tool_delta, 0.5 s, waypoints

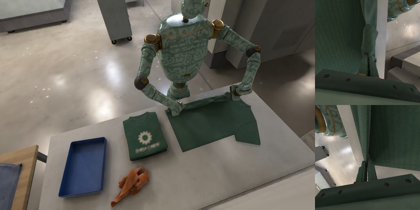R 43 988 706, -16 84 51, 26 54 -80, 5. L 496 931 772, -15 88 45, 5 -45 89, 3. Base. Camera 1853, -6 79 61, 100 7 0

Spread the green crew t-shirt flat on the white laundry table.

R500519508506500500501 L482451533495502518497 B500500500
